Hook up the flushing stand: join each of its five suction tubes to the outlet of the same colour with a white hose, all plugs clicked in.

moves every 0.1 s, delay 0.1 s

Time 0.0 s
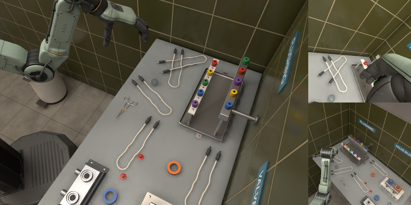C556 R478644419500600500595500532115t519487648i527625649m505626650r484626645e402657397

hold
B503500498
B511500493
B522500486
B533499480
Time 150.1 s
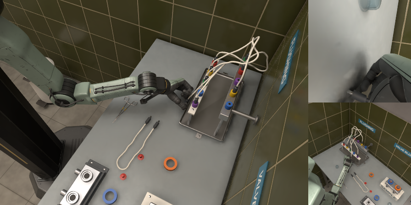C556 R545721398571560463526526593016t522532629i523581631m508552590r487548579e415691391

Rt500502500i500498500
Rt500505500i500495500
Ri500495500
Ri501495500
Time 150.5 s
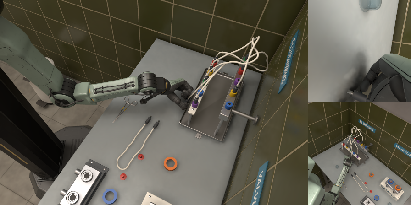C556 R545721398571560463526526593011t522535629i523578631m508552589r487548579e415691391

Ri501495500
Rt500501500i501495500
Rt500502500i500495500
Rt500503500i500495500
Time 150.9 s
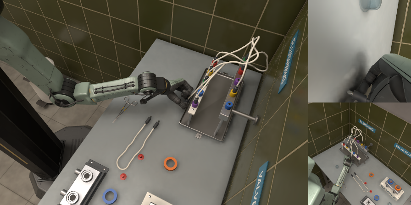C556 R545721398571560463526526593006t522537629i524572631m508552590r487548579e415691391

Rt500503500i500495500
Rt500504498i501495498
Rt502515491i503485490m500500497r500500497
Rt504526484i506477482m500499496
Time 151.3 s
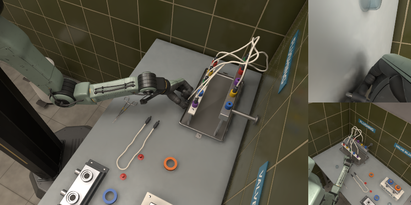C556 R545721398571560463527526593002t522539629i524568631m508552589r487548579e415691391

Rt504528483i506475481r500500496
Rt504528484i506473482m500500496r500500497
Rm500500496r500500497
Rm500500496r500500497
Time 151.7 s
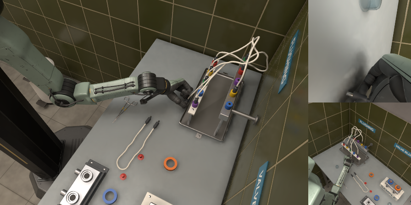C556 R545721398571560463527526593000t522541627i525567630m508552584r487549574e415691391

Rt505528483i506474480m500500496r500501497
R500499500
R499494501m500500496r500501497
R498486502
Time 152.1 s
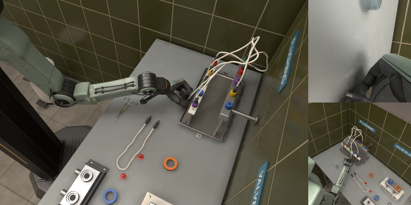C556 R545720398571560463527526593000t522541628i525567630m508552579r487550571e415691392

R496478503m500501498r500501497
R495470503
R496463502501501499500m500502499r500502499
R498458502502502497500
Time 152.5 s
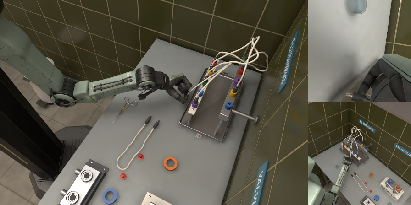C556 R543709400571560463527525593000t522541628i525567630m508553577r487551568e416691392

R501457501503503494500
R505457500503504492500
R510458499504504491500
R514459498505504490500
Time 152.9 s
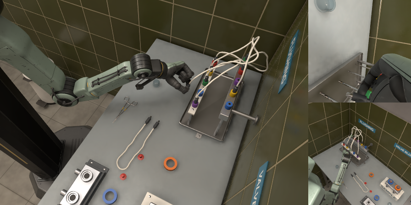C556 R544690400575554463533518593000t522541628i525567630m508554576r487552568e419690392

R520462497505505489500
R525466496505505488500
R530469496505505488500
R534474495505505489500
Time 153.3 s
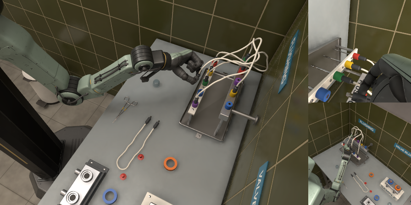C556 R554674398581545461542504591000t522541628i525567630m508554576r487552568e426687392

R537479495505505489500
R540484495505504490500
R542489497504503492500
R543493498503502494500t505529482i506472480
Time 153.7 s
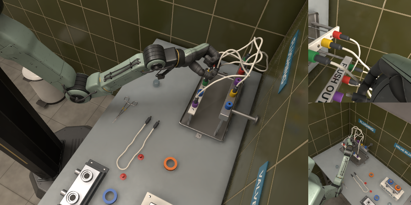C556 R571664396584535458548491587000t521541628i525567630m508554576r487552568e436682392

R539500499501501497500
R534506498
R524510497
R515511495
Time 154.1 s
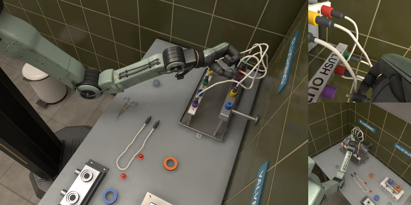C556 R587664395584533457549488586000t520542628i525567630m508554576r487552568e446675392

R506508497
hold
hold
hold
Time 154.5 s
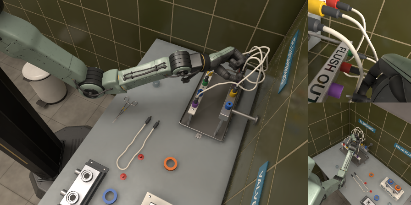C556 R590667394584533457549488587000t520542628i525567630m508554576r487552568e447675391

R501503500505500499500
R502506500510500499500
R501505499
R500503499502500500500
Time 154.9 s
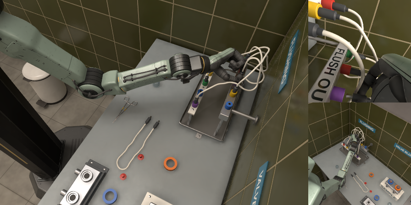C556 R590669394585535460548480585000t520542628i525567630m508554576r487552568e446675391

R500505500
R500507500
hold
R500503500
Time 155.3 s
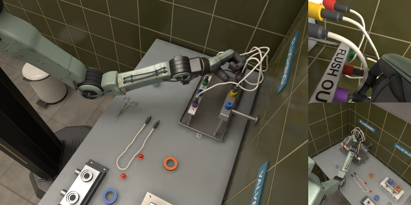C556 R590670394585535460548479585000t519542628i525567630m508554576r487552568e446676391

hold
hold
R501506499
R501510499
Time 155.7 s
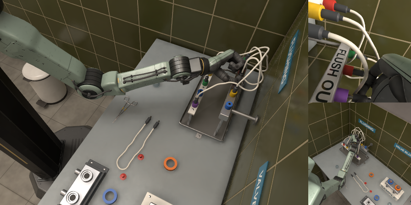C556 R590670394585535460548479585000t519542628i525567630m508554576r487552568e446676391

R500513498
R500516497
R500518495
R500521494
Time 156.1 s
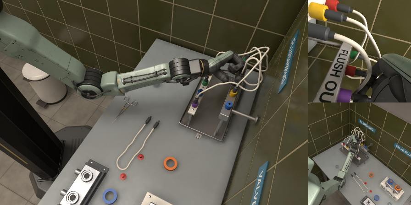C556 R590673394585535461548478585000t516543627i525567630m508554576r487552568e445676391

R500521493
R500521492
hold
R501521492
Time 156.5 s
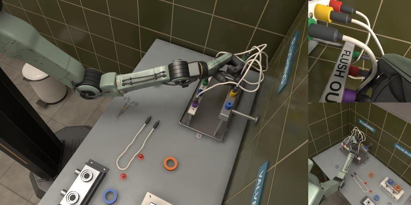C556 R590674394585534461548477585000t516544627i524569630m508554576r487552568e445676390

hold
hold
R502510497t510526484
R502501501t509519490i505477487m500499503r500499502
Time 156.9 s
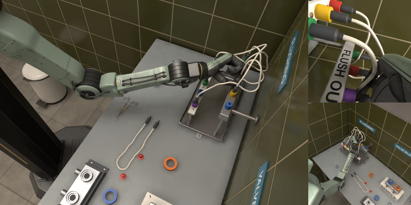C556 R590674394585535461548478585000t517544627i525569630m508554576r487552568e445676390

R502500502t506504498i501494496m500500507r500499506
Rt505493502i499507500m499499511r500496509
Rt505492502i499509500m499499509r500497508
R501501501t505492502i499509501m500499506r500499506
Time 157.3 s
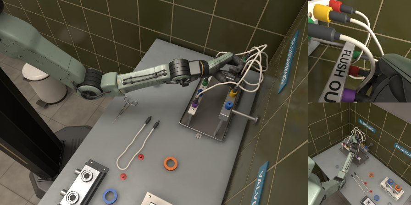C556 R590674394584536460549479585006t522538628i524574630m508553587r487548577e445676390

Rt501496501i499506501r500500503
Rt499500500i500501500
Ri500499500m500500501
Ri500498500
R499500499t500499500i500501500
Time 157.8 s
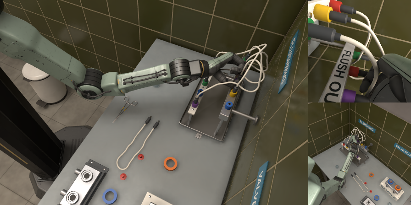C556 R590674394585536460549480585011t522535629i523578631m508552590r487548580e445676391

R496499501
R492499504
R487498508
R482497510
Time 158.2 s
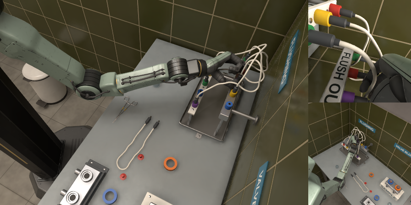C556 R587673396585536460548479585012t522534629i523579630m508552590r487548580e442678391

R475497513
R470496516
R467496518
R466496519
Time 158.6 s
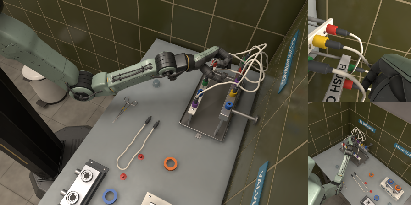C556 R574671403585536461548479585013t522534629i523579630m508552590r487548580e432684394

R466496519
R466496519
R466496519
R465497518501501500500t500498500i499501500
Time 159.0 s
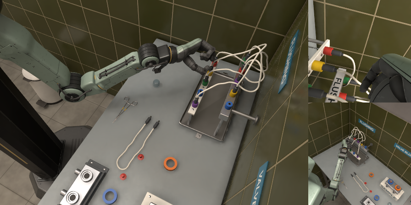C556 R559670411585536460548479585013t522534629i523579630m508552590r487548580e421689396

R467500513503504500500i499502500
R469504506507507501500
R473508496512512502500t500499500i500501500
R476512488515516503500
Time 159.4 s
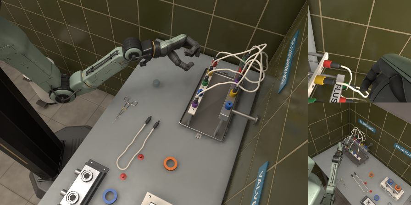C556 R545671414580541456558471577015t522532629i523581631m508552590r487548580e409693397

R478514484517517503500
R480515482519517502500
R480516481520518502500
R479517481520519502500
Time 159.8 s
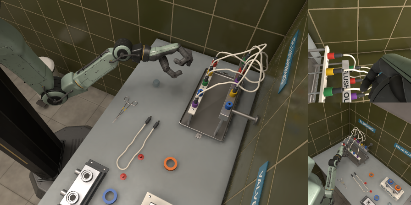C556 R535679406566558451575456549016t522532629i523581631m508552590r487548580e401694396

R479517481520519502500
R479518481520519501500
R479519481520519501500
R478519482521519500500
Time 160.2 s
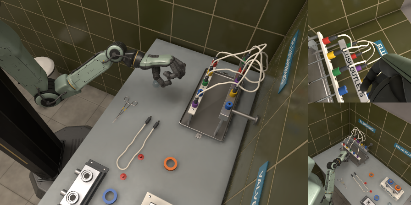C556 R525687398551573455584447510016t522532629i523581631m508552590r487548580e394695394

R478520483521520500500
R477521483521520500500
R476521484521520500500
R475520484521521499500
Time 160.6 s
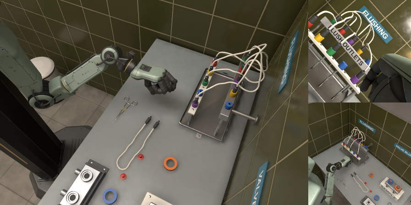C556 R514696391541586468580450468016t522532629i523581631m508552590r487548580e388695393

R475520484520521499500
R475521485520521500500
R474521485520522500500
R473521485520522500500
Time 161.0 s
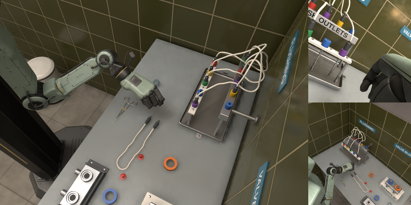C556 R502705385535592484563464431016t522532629i523581631m508552590r487548580e382695391

R473521486520523500500
R473521486519523500500
R476520487518522501500
R481518489516519502500
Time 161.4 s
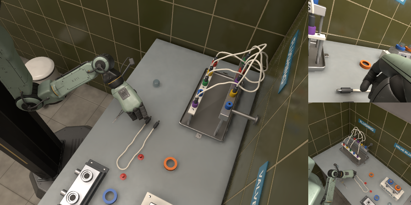C556 R491714379534594500534488407016t522532629i523581631m508552590r487548580e378695390

R489516492511514501500
R496513494506508501500
R499507497503504501500
hold
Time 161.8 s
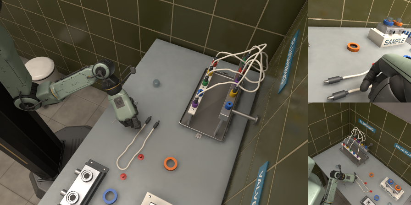C556 R487720377533594507520500402016t522532629i523581631m508552590r487548580e378695391

hold
R509502499
R517504499
R520509500
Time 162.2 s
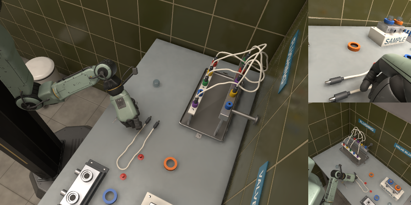C556 R491721376533594507520500402016t522532629i523581631m508552590r487548580e381695391

R519513500
R513515500
R508513501
R506508504
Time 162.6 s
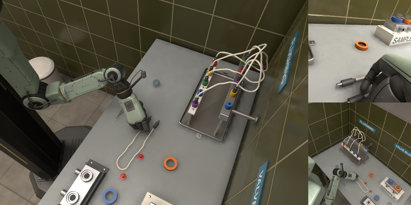C556 R497727377533594507520500402016t522532629i523581631m508552590r487548580e386695392

R507502506500499499500
R503500505500497500500
R498500502500496500500t500501500i500498500
R496500500500495500500t500505500i500495500
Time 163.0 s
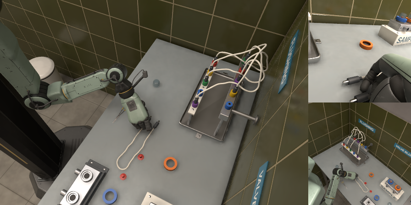C556 R499727379533594508524500403015t522532629i523581631m508552590r487548580e386695392

R496500499500494500500
R498501497500493499500i500495500
R500501496500493499500i500495500
R500501497500494500500i501495500
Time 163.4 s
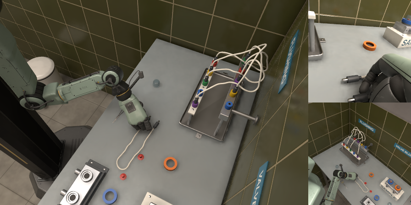C556 R498727378532594511534500406007t522537629i524575631m508552590r487548580e382695391

R500501497499496500500t500502500i501495500
R500501498500498500500t500503499i501495498m500500499
R500501499500499500500t502514493i503486492m500500497r500501497
R500499500500496500500t503524486i505478484m500499496r500500496
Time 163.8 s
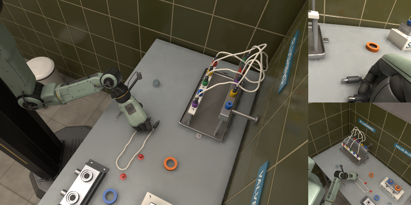C556 R498727377531594512538500407002t523539628i525569629m508552588r487549579e381695391

R500496500500492500500t503525485i504478485m500500496
R500495499500484500500t502523488i503481489m500500496r500500497
R501495499500476500500t502518491i503484492m500500496r500500497
R501496499500473499500t501514494i502487495m500500496r500500497
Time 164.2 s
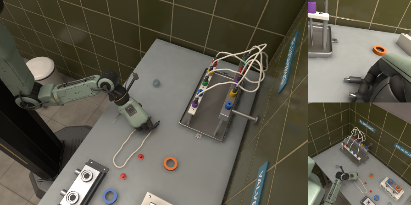C556 R498726377527594519558500419000t523542627i525568629m508552583r487549574e378695392

R501498499500474499500t502517491i503484491m500500496r500501497
R501499499500478500500t503520489i504481489m500500496r500501497
R501499499500483500500t503523486i504479486m500500496r500501497
R500499499500490499500t503526484i505477484m500501497r500501497
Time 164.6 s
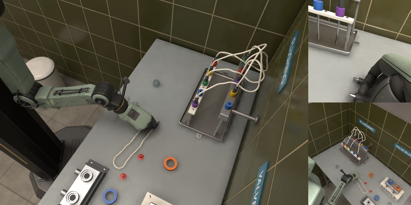C556 R498725377519594527582500443000t523542628i525568629m508552578r487550570e378695393

Rt504527483i506476483
Rt503524486i505478486m500502498r500501498
Rt502520489i504481489m500501497r500501497
Rt502516491i503485491m500501497
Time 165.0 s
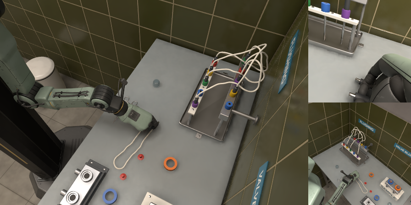C556 R498725377519594528584499445000t523542628i525568630m508554575r487551567e378695393

Rt501512494i502488494m500501498r499501498
Rt501511494i502489494m500501500r499501500
R500499500
R500495500m500499502r500500501
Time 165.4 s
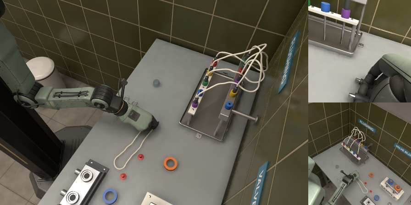C556 R498725377519594528584499445001t523541628i525568630m508555573r486552566e378695393

R500489500
R500480500
R500471500
R501461500500499501500
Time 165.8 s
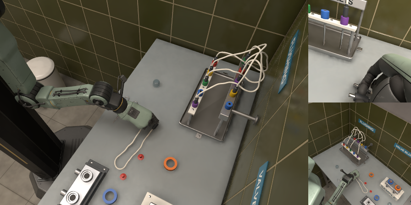C556 R497717377520594528584499445001t523541628i525568630m508554575r486552566e380695393

R501453500t502515492i502486492m500500501r500500501
R500447500t502518490i502484490
R500444500t503521488i503481488
R501444500500498500500t503523486i503479486
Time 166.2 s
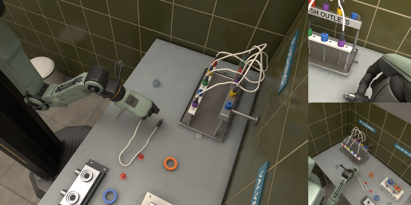C556 R498694377519594528584499445000t523541628i527568630m508554576r486552567e393695390

R502447500500495499500t504526484i503477484
R503457500498487497500t504527483i505476483
R504467500497477493500
R504474500496473491500
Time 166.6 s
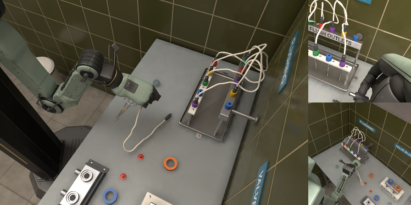C556 R499675377519594529593493463000t523542627i525568629m508554576r486552567e408693384

R504476499495473489500
R504474500494473488500
R504470500493474487500
R505464500492477486500
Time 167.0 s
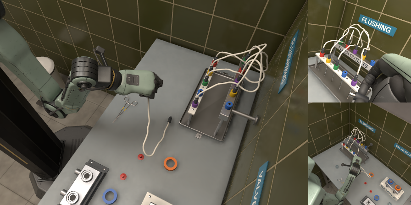C556 R501663377524593528596474504000t523542627i525568629m508554576r486552567e415690377

R505458500492479485500
R505455501492482483500
R504455501491483482500
R504455505491483483500
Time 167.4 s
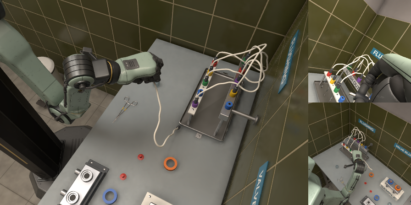C556 R503644377540589524581454536000t523542627i525568629m508554576r486552567e425684368

R504455509491482485500
R505459519490481487500
R506464529491481488500
R507474541492485490500
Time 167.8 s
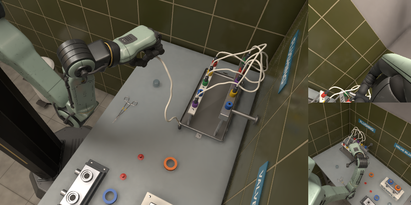C556 R506625385551583524557447563000t523542627i525568629m508554576r486552567e439675362

R507484550493490493500
R506493554493490493500
R504499554492488492500
R503506552492486491500
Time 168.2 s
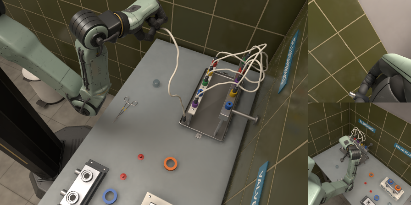C556 R509621408556580523539450578000t523542627i525568629m508554576r486552567e448672374

R502513550492486491500
R500526543492492496500
R497538534491497501500
R494545520492498503500
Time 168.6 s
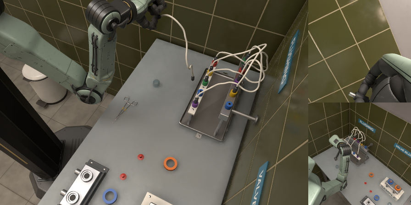C556 R509632427557579520525460588000t523542627i525568629m508554576r486552567e443677388

R493546507493498504500
R493539500495502503500
R494530500497507501500
R495521501499508500500t503525484i505476484
